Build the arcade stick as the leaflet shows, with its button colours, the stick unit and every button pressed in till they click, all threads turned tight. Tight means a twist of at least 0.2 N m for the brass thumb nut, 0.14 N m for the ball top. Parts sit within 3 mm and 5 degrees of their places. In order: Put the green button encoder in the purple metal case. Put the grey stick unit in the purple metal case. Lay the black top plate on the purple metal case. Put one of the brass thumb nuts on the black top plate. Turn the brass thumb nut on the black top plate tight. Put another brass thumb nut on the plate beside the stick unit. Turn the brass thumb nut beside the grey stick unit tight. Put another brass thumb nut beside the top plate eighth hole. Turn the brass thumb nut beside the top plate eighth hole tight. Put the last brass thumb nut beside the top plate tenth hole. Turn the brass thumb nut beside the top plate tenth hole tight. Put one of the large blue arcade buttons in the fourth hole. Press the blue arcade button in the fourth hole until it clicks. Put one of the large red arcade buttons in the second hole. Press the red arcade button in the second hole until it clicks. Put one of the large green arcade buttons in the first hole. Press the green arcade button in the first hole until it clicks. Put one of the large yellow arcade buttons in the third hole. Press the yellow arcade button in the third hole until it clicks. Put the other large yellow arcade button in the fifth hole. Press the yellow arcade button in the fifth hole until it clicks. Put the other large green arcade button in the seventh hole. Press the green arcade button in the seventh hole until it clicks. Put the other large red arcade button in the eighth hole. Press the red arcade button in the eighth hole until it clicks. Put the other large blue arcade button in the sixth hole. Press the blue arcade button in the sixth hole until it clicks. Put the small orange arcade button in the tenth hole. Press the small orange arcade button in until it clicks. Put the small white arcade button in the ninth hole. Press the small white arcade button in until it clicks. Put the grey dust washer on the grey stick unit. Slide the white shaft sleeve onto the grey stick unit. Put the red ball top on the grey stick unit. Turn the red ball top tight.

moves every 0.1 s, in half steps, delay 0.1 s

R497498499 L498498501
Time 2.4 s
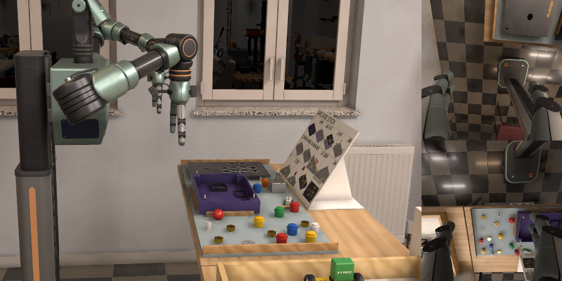C513 R481584626500600500485500599126t500425646i512574647m488574647e424554578 L449598804500600500515500401126t500575645i512426647m488426647e380524841

R497496499e500496500 L497496499
R497488499e500490500 L497488499e500490500
R498478501e500480500 L497478499e501482502
R498466501e500468500 L498468501e501470502
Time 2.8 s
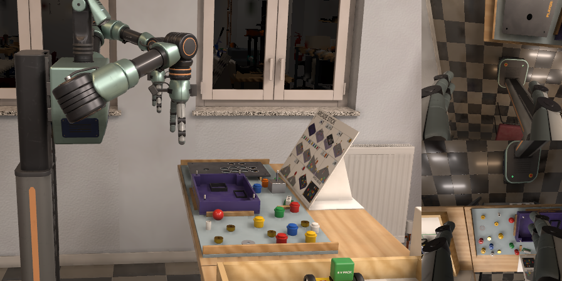C513 R481583625500600500486500599126t500425646i512574647m488574647e424553578 L449596804500600500515500401126t500575645i512426647m488426647e380523841

R498458501e498454501 L498458501e500458500
R497448499e486426503 L498450501e500448496
R497440499e473396508 L497440499e496438489
R496444500e482414505 L496444500e497442490
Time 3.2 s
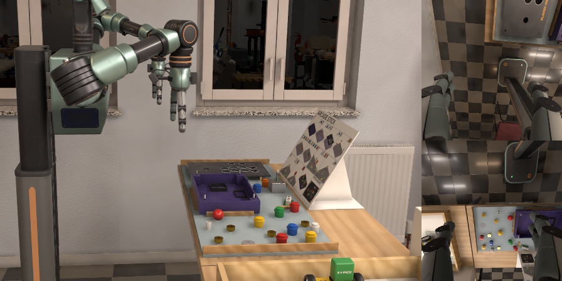C513 R481574625499600500486500599126t500425646i512574647m488574647e423543578 L450587804500600500515500401126t500575645i512426647m488426647e380515841

R496454502e496448502 L496454500e499454498
R498456501e502460499 L498456501e501458502
R500456500e498452501 L500456500e500456500
R498456501e500460500 L500458500e500458500
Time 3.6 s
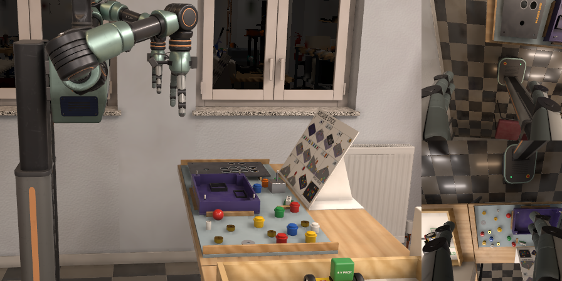C513 R481564626500600500486500599126t500425646i512574647m488574647e421529579 L449577804500600500515500401126t500575645i512426647m488426647e380505839

R497454499e500456500 L497454499e500456500
R496454500e504462498 L496456500e501458502
R497454499e500454500 L496454500e500456500
R498454501e498450501 L498454501e501454497
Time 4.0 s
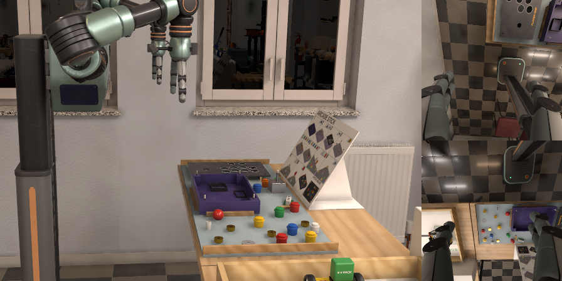C513 R480555626500600500486500599126t500425646i512574647m488574647e421520579 L449568804500600500515500401126t500575645i512426647m488426647e380496839

R498452501e496448502 L498452501e499452498
R496452500e498452501 L498454501e500454500
R496456500e504466498 L497458499e501460502
R497458499e504468498 L497458499e501460502
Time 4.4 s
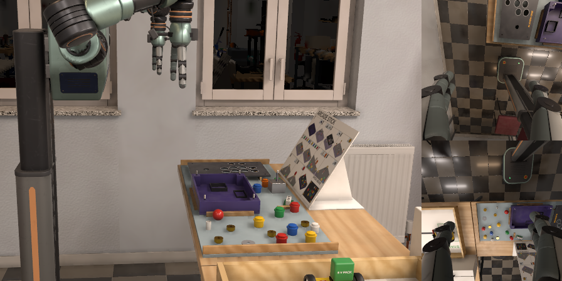C513 R481545626500600500486500599126t500425646i512574647m488574647e420510579 L449559804500600500515500401126t500575645i512426647m488426647e380486839

R498458501e500458500 L497456499e500456500
R498454501e498452501 L497454499e500454500
R496454500e502456499 L496454500e501456502
R497454499e502458499 L496454502e501456502
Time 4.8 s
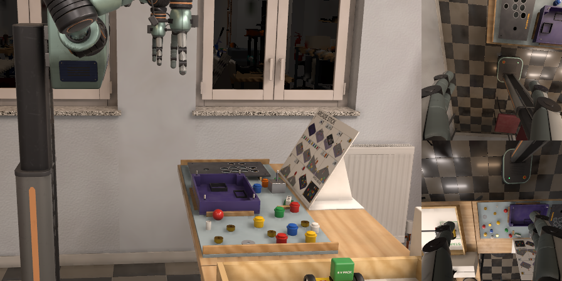C513 R481537626500600500486500599126t500425646i512574647m488574647e421501579 L449550804500600500515500401126t500575645i512426647m488426647e380478839

R497456499e504462498 L498456501e501458502
R497462499e513486495 L498462501e504464507
R498472501e526516493 L497472499e506476511
R498482501e518516495 L497482499e504486507
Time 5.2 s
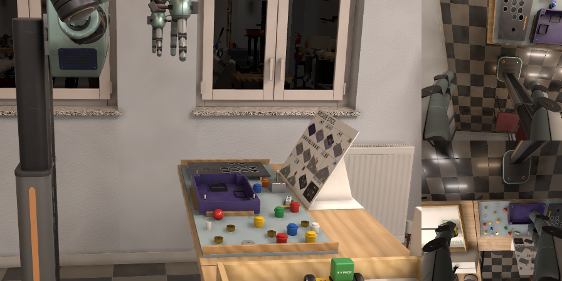C513 R480529626500600500485500599126t500425646i512574647m488574647e422495578 L449542804500600500515500401126t500575645i512426647m488426647e380469840

Re506504499
Re497498499
hold
hold
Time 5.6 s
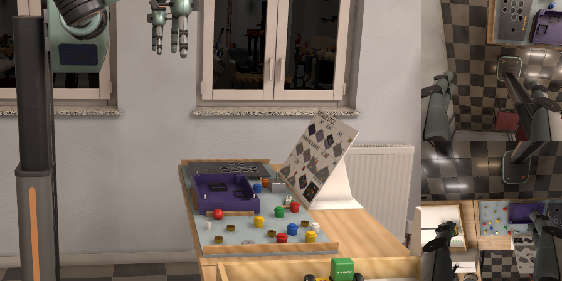C513 R481528626500600500486500599126t500425646i512574647m488574647e424497578 L450541804500600500515500401126t500575645i512426647m488426647e381468841

hold
B501499500
B503493500
B508483499
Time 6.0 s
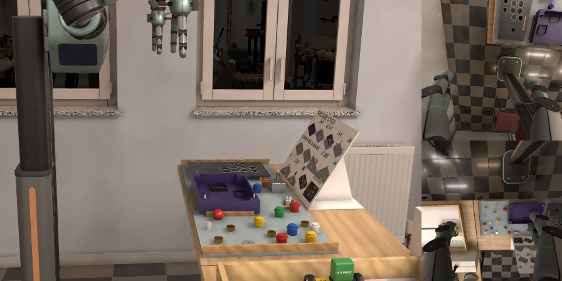C513 R481527626500600500486500599126t500425646i512574647m488574647e424497577 L449541804500600500515500401126t500575645i512426647m488426647e381467841

B513472499
B518463499
B521455499
B525448498
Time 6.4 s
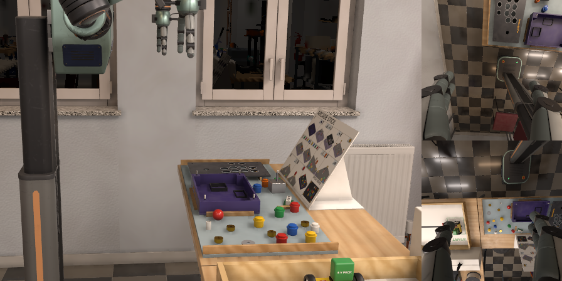C513 R487527615500600499486501599126t500425646i512574647m488574647e430497568 L456541794500600500515500401126t500575645i512426647m488426647e387467832

B528441497
B529438497
B530435498
B531435498
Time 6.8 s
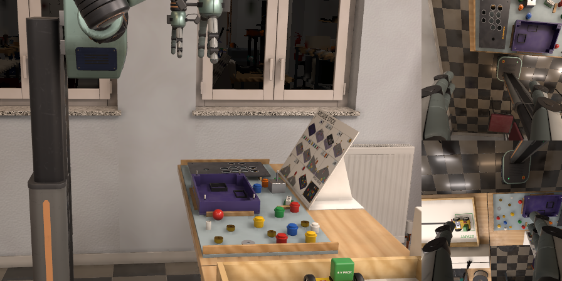C513 R502527592500600500487500599126t500425646i512574647m488574647e443497547 L473541771500600500514500401126t500575645i512426647m488426647e402467811

B531436498
B528440497
B526444498
B523451498
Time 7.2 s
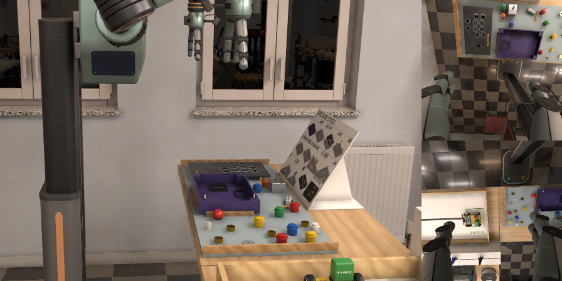C513 R518528567499600500487500599126t500425646i512574647m488574647e458497523 L489541746500600500513500401126t500575645i512426647m488426647e418467787

B520459499
B515468499
B511477499
B506488499
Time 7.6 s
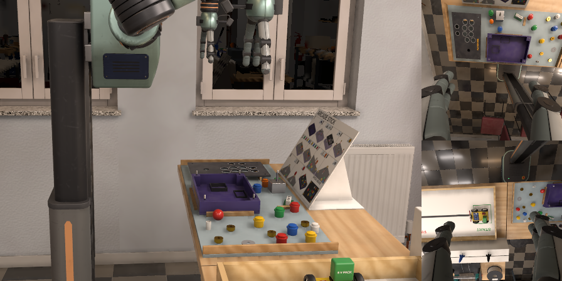C513 R527528551500600500488500599126t500425646i512574647m488574647e468497506 L499541730500600500513500401126t500575645i512426647m488426647e429468771

hold
hold
hold
hold
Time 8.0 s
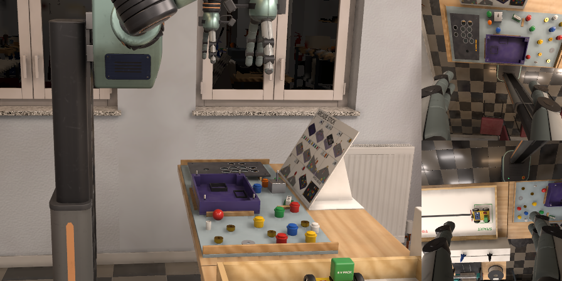C513 R527527551500600500488500599126t500425646i512574647m488574647e470497503 L500541730500600500513500401126t500575645i512426647m488426647e432468768

hold
hold
hold
hold
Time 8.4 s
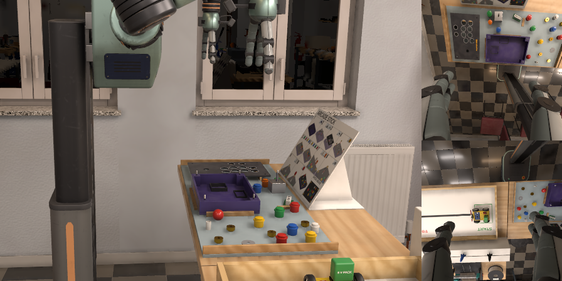C513 R528528550500600500488500599126t500425646i512574647m488574647e470497504 L500541730500600500513500401126t500575645i512426647m488426647e432467768

hold
hold
hold
hold
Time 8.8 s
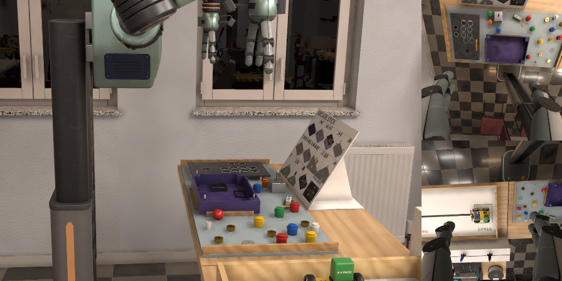C513 R527527551500600500488500599126t500425646i512574647m488574647e470497503 L500541730500600500513500401126t500575645i512426647m488426647e432467768

L500502496497500499500
L501504490495500498500
L504506486492498498500
L505508484490498499500
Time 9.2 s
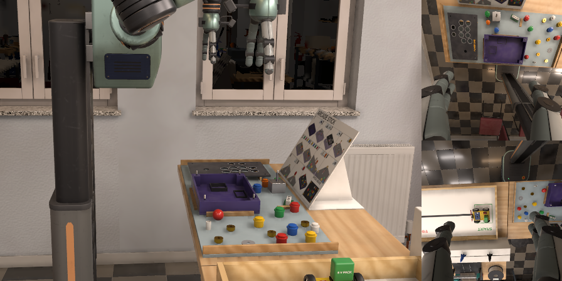C513 R528528550500600500488500599126t500425646i512574647m488574647e470497504 L501542728500600498513498401126t500575645i512426647m488426647e432469769

L508510477487498498500
L510512472483498498500
L513514465480496497500
L515514462477496496500
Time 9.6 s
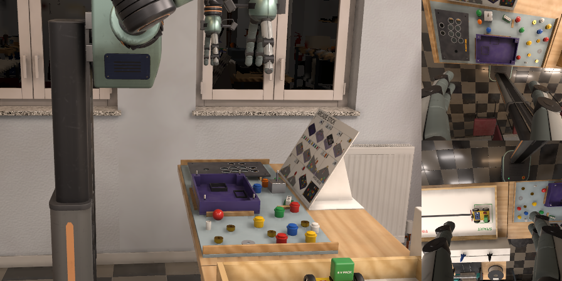C513 R527527550500600500488500599126t500425646i512574647m488574647e470496504 L503544723501599488515487402126t500575645i512426647m488426647e434468769

L516514459477494495500
L517514456474492494500
L520514453469490494500
L521512452468488495500
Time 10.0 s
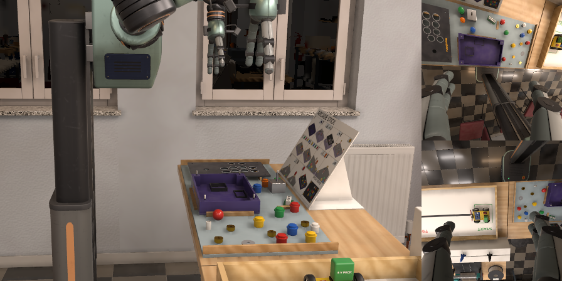C513 R528527550500600500488500599126t500425646i512574647m488574647e470496504 L507547714506596471519471406126t500575645i512426647m488426647e437471770

L527510449466486496500
L529510450465484494500
L534508449465480494500
L536506453463476495500
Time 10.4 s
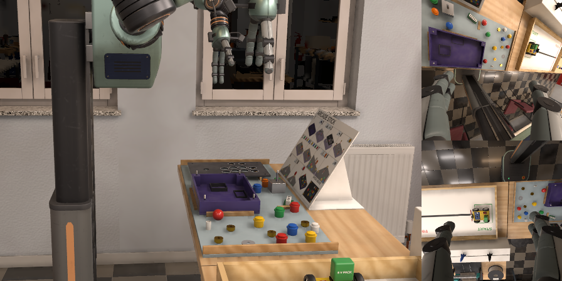C513 R528527550500600500488500599126t500425646i512574647m488574647e470496504 L513550703513586450526448419126t500575645i512426647m488426647e441474772

L540504460463474495500
L542504465462470493500
L545504473463466495500
L549506482462462498500
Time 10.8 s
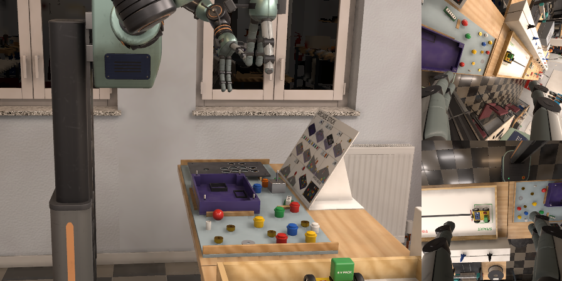C513 R528527550500600500488500599126t500425646i512574647m488574647e470496504 L522550695527570434538429441126t500575645i512426647m488426647e444480775

L552510492465458499500
L555514504468452500500
L553520517469450501500
L550528532471446502500
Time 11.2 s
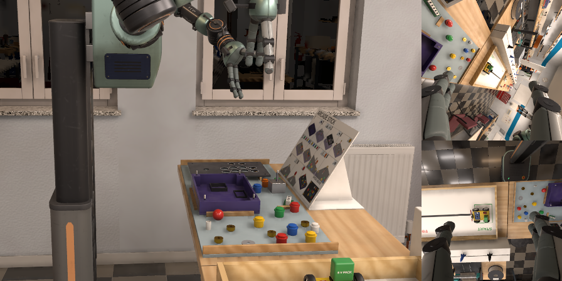C513 R528527550500600500488500599126t500425646i512574647m488574647e470496504 L534553694548553430551418474126t500575645i512426647m488426647e447487777

L546538546475444505500
L539546558477440508500
L532552571480436509500e497538506
L527548581482432510500e488542507
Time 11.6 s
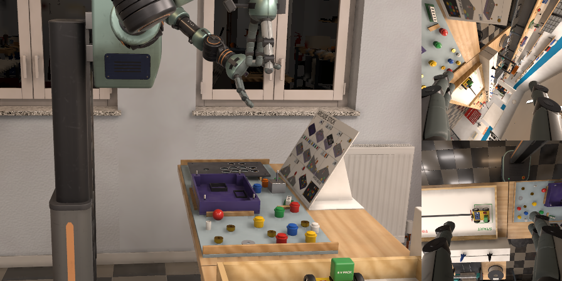C513 R527527551500600500488500599126t500425646i512574647m488574647e470497504 L544561704572544446558419512126t500575645i512426647m488426647e447496779

Re502502499 L521534591480428509500e476550506
L515516597477426508500e468552504
Re504506500 L504510598474422510500e463560502
L489520595472422515500e461566499
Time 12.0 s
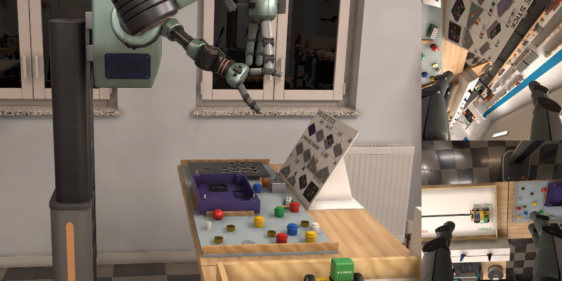C513 R528527551500600500488500599126t500425646i512574647m488574647e470498503 L549568724588543480547428551126t500575645i512426647m488426647e443506780

L468538586474426523500e463568495
Re500500500 L443560579478430530500e463570491
L421580576482434537500e463574486
Re502504499 L408590574477428538500e459576479
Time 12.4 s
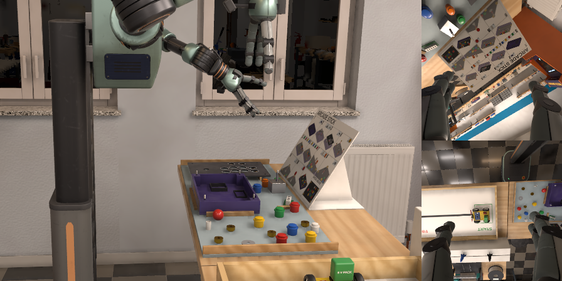C513 R527527550500600500488500599126t500425646i512574647m488574647e470497504 L541578742580558516523446581126t500575645i512426647m488426647e435520779

L416580571463416527500e467578477
L440554561455410509500e478568478
L461534549452408497500
L469526535455412493500
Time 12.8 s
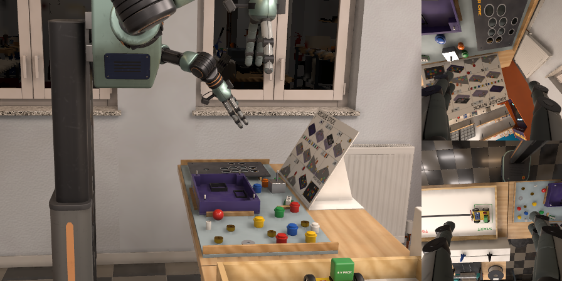C513 R527527550500600500488500599126t500425646i512574647m488574647e470497503 L526593755554576536478471593126t500575645i512426647m488426647e428534775

L472526524456414490500
L472526515460418490500
L471526509463420491500
L469526501464420493500
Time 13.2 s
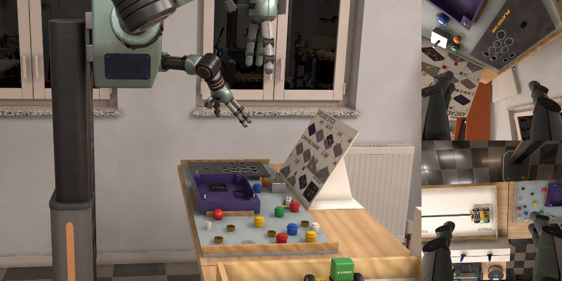C513 R528527550500600500488500599126t500425646i512574647m488574647e470496504 L520599760536585539427500568126t500575645i512426647m488426647e427544771

L470524496466424496500
L473524488469426497500
L477522483470428499500
L478520478472430499500
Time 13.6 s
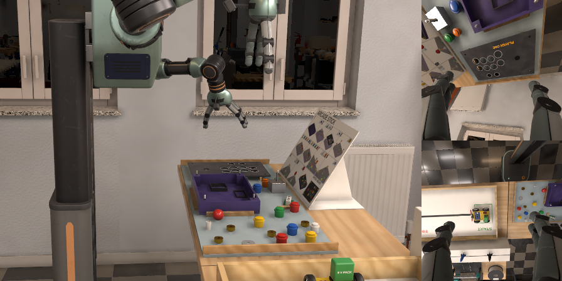C513 R527527550500600500488500599126t500425646i512574647m488574647e470496504 L515605758519593533403513519126t500575645i512426647m488426647e428553766

L479516475475432500500
L484514475478438501500
L491510475480440502500
L500504479484444500500
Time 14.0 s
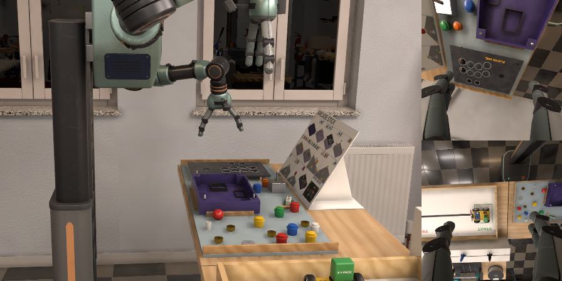C513 R527527550500600500488500599126t500425646i512574647m488574647e470496504 L511608753506597522405512471126t500575645i512426647m488426647e431560761

L506498483485448497500
L509496488488452495500
L511494487491454496500
L512494489491456496500
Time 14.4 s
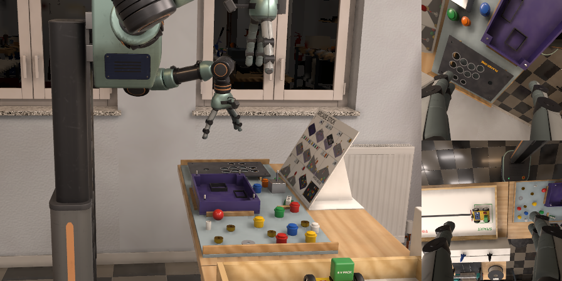C513 R528527550500600500488500599126t500425646i512574647m488574647e470496504 L513609749501599513422510438126t500575645i512426647m488426647e435565758

L513492491491460496500
L513492491492462498500
L510494490492464498500
L510494490494468497500
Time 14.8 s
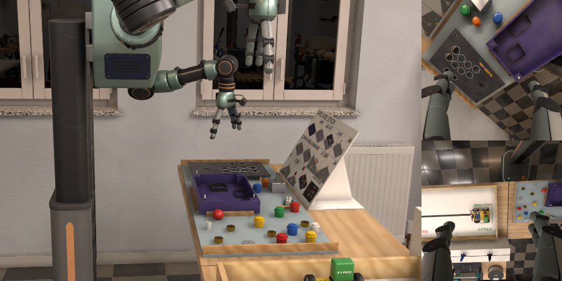C513 R527527550500600500488500599126t500425646i512574647m488574647e470497504 L516607747500600508443506418126t500575645i512426647m488426647e439568755

L509494491495472498500
L508492493495474498500
L506494494496476500500
L506494494496480500500
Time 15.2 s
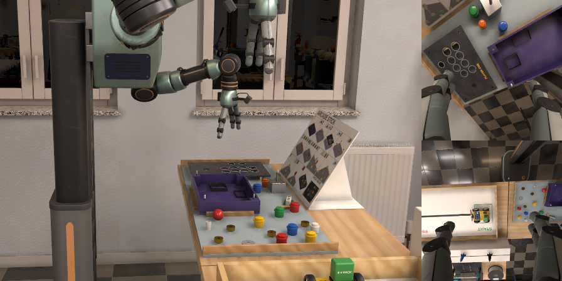C513 R528527550500600500488500599126t500425646i512574647m488574647e470497504 L518606745500600504461503408126t500575645i512426647m488426647e442569754

L506496494496484500500
L504494495497486499500
L501496497497488499500
L501496497497492499500
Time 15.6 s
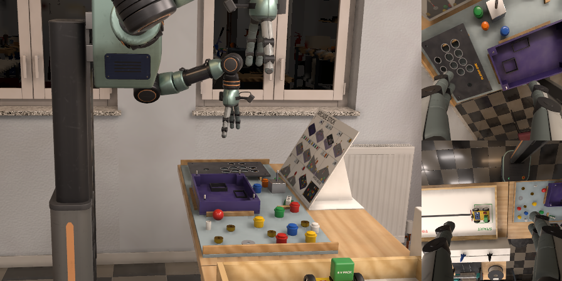C513 R528527550500600500488500599126t500425646i512574647m488574647e470497504 L519606744500600501472501404126t500575645i512426647m488426647e444570753

hold
L497498499500498500500
hold
hold
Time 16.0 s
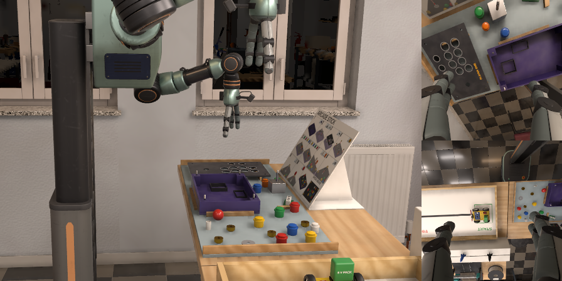C513 R527527550500600500488500599126t500425646i512574647m488574647e470497504 L520605744500600500475500403126t500575645i512426647m488426647e444570753

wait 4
L496498502
hold
hold
L499496498t500499500i500501500m500501500
L507486501t500491500i500509500m500509500
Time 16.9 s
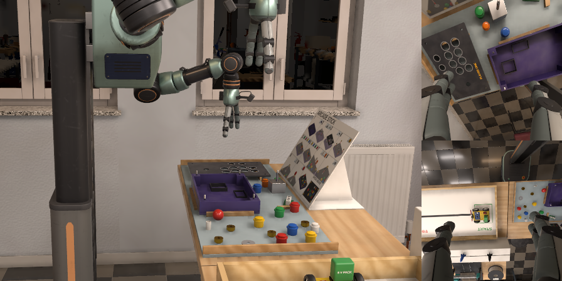C513 R528527550500600500488500599126t500425646i512574647m488574647e470497504 L519605744500600500475500403126t500575645i512426647m488426647e444570753

L521478500t500488500i500512500m500512500
L545492503499500498500t500489500i500511500m500511500
L564516501t500492500i500511500m500511500
L584532499t500493500i500511500m500511500
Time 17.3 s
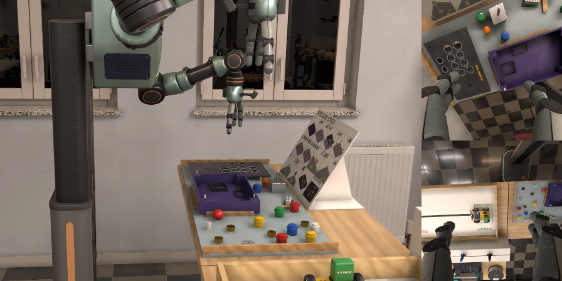C513 R527527550500600500488500599126t500425646i512574647m488574647e470497504 L524603744500600500475500403110t500564646i512437647m488437647e449572750

L593538494t500494500i500511500m500511500
L595544486t500494500i500511500m500511500
L595550477t500494500i500511500m500511500
L589552467502500499500t500493500i500511500m500511500
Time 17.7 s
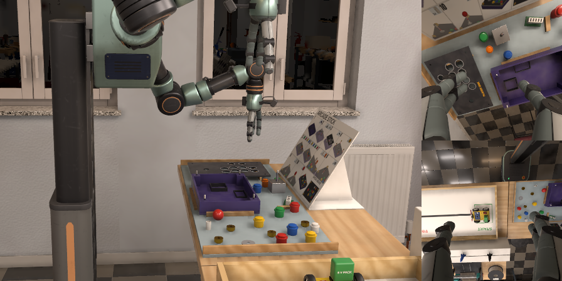C513 R528527550500600500488500599126t500425646i512574647m488574647e470496504 L542611743500600499475499403089t500556646i512450647m488450647e467578735

L581552456t500492500i500511500m500511500
L569556439t500491500i500505500m500505500
L553554427t500491500i500505500m500505500
L539552414t500491500i500502500m500502500
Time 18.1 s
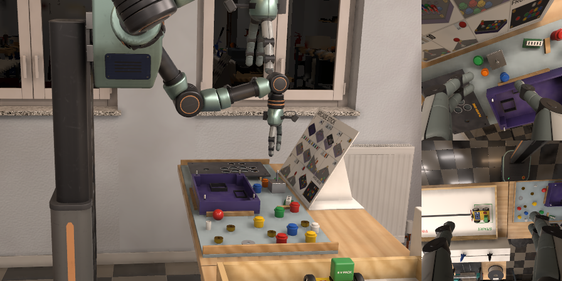C513 R528527550500600500488500599126t500425646i512574647m488574647e470497503 L560622734499600499475499403069t500547646i512462647m488462647e483576720

L529550408t500502500
L519546405t500492499i500509499m500509499
L508540411t500497500i500501500m500501500
L503536418499502498500t500489498i500507499m500507499
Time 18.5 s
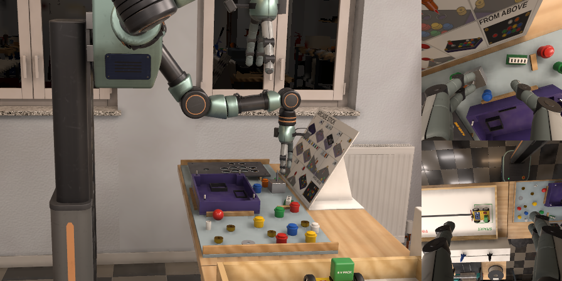C513 R528527550500600500488500599126t500425646i512574647m488574647e470497503 L567633716500600500475500403060t500542646i512465647m488465647e488576706

L500530429t500499500i500496500m500496500
L500522450i500497500m500497500
L499516462
L501508481500500500500
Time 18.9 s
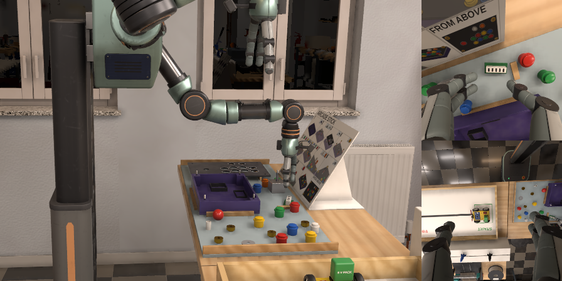C513 R528527550500600500488500599126t500425646i512574647m488574647e470497503 L567639701500600500474500403053t500536645i512466646m488466646e488576696

L499502494
hold
hold
hold
hold
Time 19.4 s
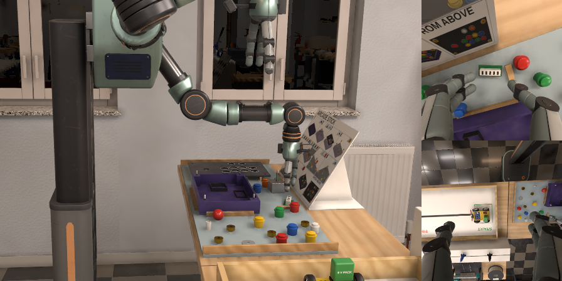C513 R528527550500600500488500599126t500425646i512574647m488574647e470497504 L568640698500600500474500403055t500537646i512465647m488465647e488575694

hold
L499488503500498500500
L500482504
L501492506500496500500
L501510506500496500500
